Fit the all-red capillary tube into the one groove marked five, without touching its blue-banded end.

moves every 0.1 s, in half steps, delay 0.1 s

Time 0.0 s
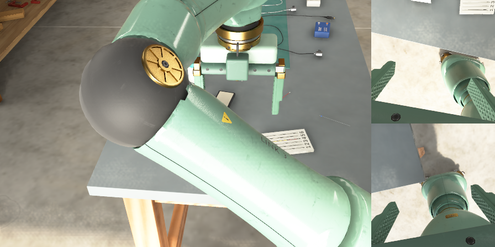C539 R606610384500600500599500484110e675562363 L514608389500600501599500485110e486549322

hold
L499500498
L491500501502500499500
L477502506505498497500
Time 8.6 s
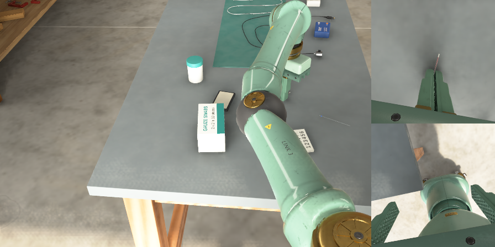C539 R606629384500600500599500485110e677578369 L550662467500600500570500429001e526622400

L500500500
hold
hold
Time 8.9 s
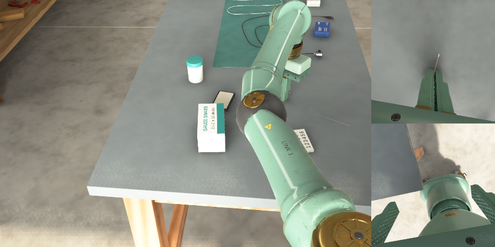C539 R606629384500600500599500485110e677578369 L550662467500600500570500429001e526622400

L499484491500504500500
L497468481500510500500
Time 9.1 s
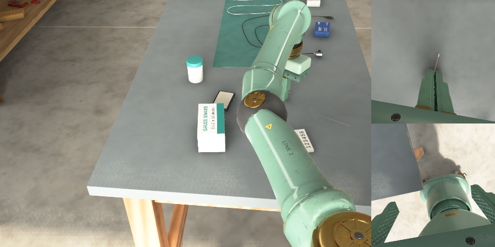C539 R606629384500600500599500485110e677578369 L550662467500600500570500429001e526622400

L492462462500520500500
L490466442500530500500
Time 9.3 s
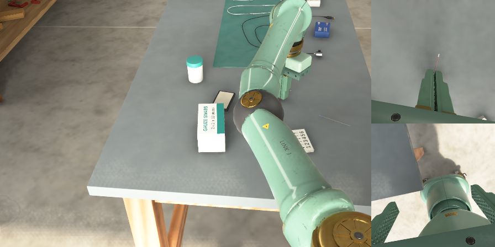C539 R606629384500600500599500485110e677578369 L549659465500600500568500426001e524621400

L487474427500536500500
L486484418498540501500
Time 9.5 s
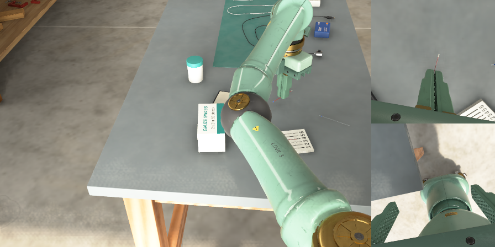C539 R606629384500600500599500485110e677578369 L548655459500600501559501419001e516620397

L487494415497540499500
L487502415497540499500
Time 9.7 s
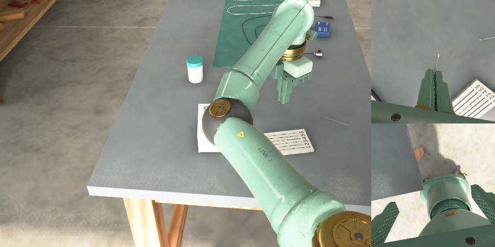C539 R606629384500600500599500485110e677578369 L547653451500600501546501411001e508620393

L486508418497540499500
L486512425497536499500
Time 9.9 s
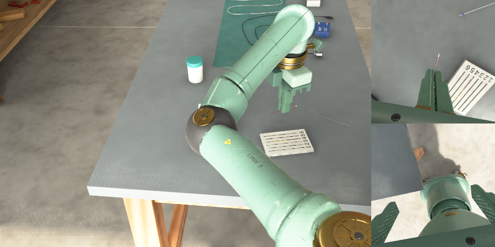C539 R606629384500600500599500485110e677578369 L546654441500600502533501405001e501621389

L491518443497530499500
L493522461497522499500
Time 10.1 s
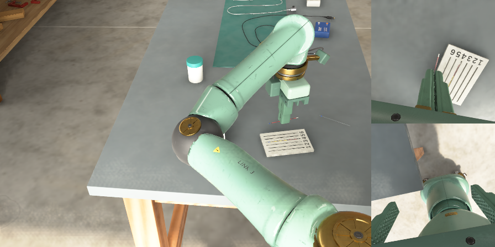C539 R606629384500600500599500485110e677578369 L544655433500600501519501402001e495623385

L497516481497512499500
L500504493
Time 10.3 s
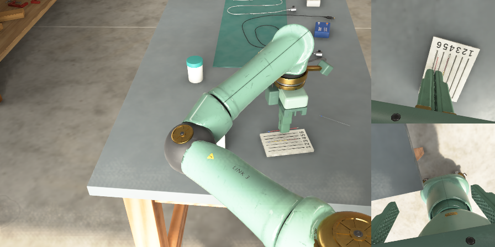C539 R606629384500600500599500485110e677578369 L544657429500600501511501401001e492624383

hold
L499498498498500501500
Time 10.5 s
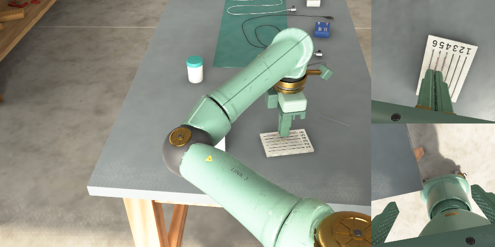C539 R606629384500600500599500485110e677578369 L543658428500600500509500400001e492625382

hold
hold
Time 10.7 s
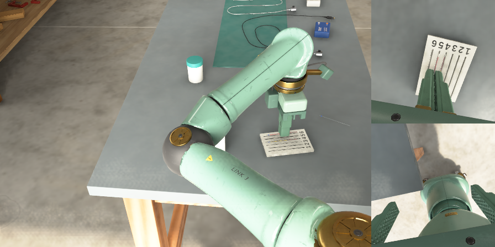C539 R606629384500600500599500485110e677578369 L543658428500600500509500400001e492625382

L502500499
L502504499
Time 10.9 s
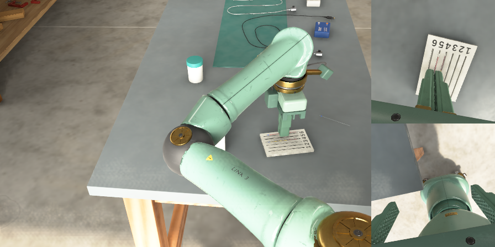C539 R606629384500600500599500485110e677578369 L543658428500600500509500400001e492625383

L499506498
L499508498
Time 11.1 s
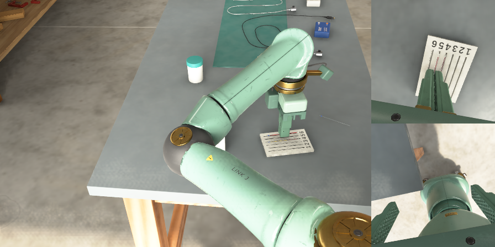C539 R606629384500600500599500485110e677578369 L543659428500600500509500400001e492625383

L501508497
L501506497
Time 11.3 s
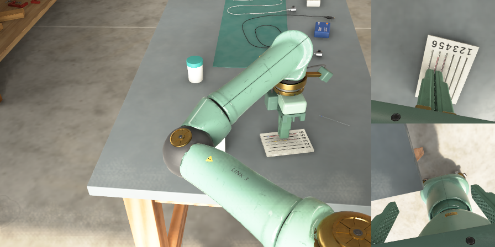C539 R606629384500600500599500485110e677578369 L543660428500600500509500400001e492625382

hold
L500500500
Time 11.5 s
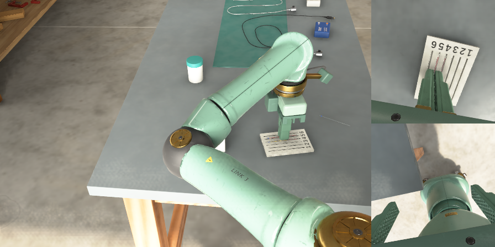C539 R606629384500600500599500485110e677578369 L543660428500600500509500400001e492626382

L500500500
L500502500
L499502498
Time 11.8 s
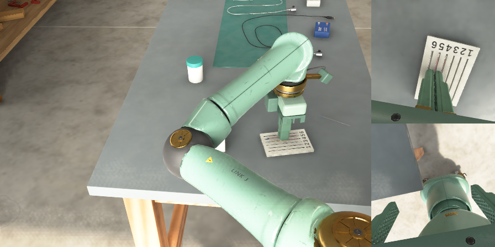C539 R606629384500600500599500485110e677578369 L543661428500600500509500400001e492626382

L499498498
hold
hold
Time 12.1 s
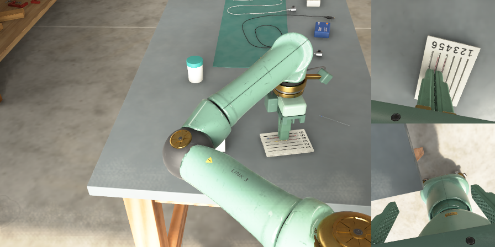C539 R606629384500600500599500485110e677578369 L543661428500600500509500400001e492626382

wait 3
L502498499
L502496499
L501496497
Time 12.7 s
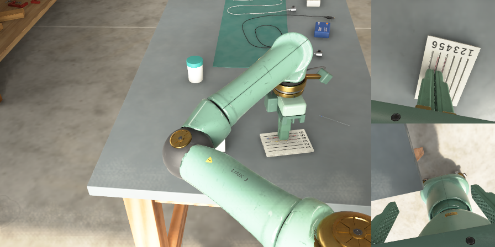C539 R606629384500600500599500485110e677578369 L543661428500600500509500400001e492626382

hold
hold
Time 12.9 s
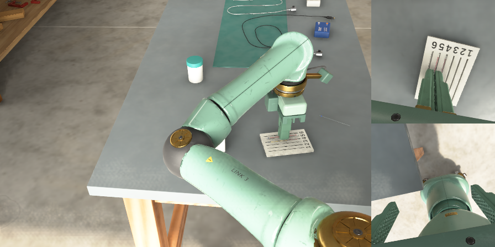C539 R606629384500600500599500485110e677578369 L543660428500600500509500400001e492626382

L499498498
hold
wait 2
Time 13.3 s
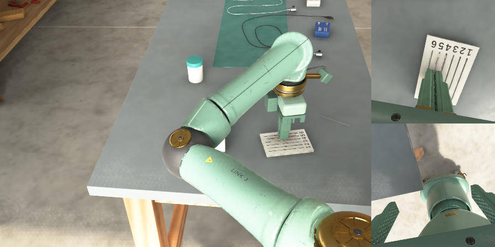C539 R606629384500600500599500485110e677578369 L543660428500600500509500400001e492626382

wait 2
L502500499
L502502499
hold
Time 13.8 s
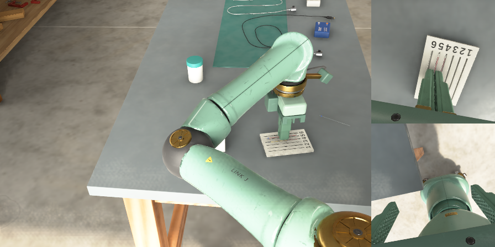C539 R606629384500600500599500485110e677578369 L543660428500600500509500400001e492626382

L499502498
hold
L500498500
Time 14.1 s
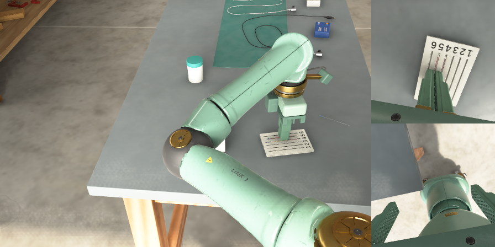C539 R606629384500600500599500485110e677578369 L543661428500600500509500400001e492626382

hold
hold
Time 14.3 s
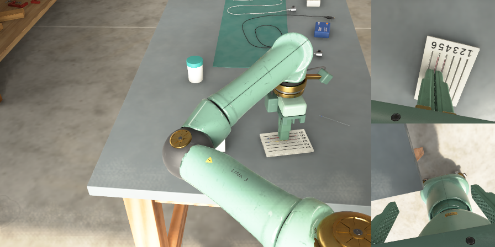C539 R606629384500600500599500485110e677578369 L543661428500600500509500400001e492626382

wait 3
L501500497500500500508
L499498498
L499498498
hold
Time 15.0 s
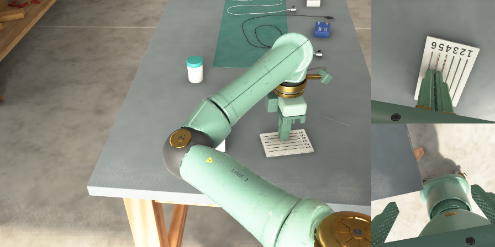C539 R606629384500600500599500485110e677578369 L543661428500600500509500400001e492626382

hold
L499492498
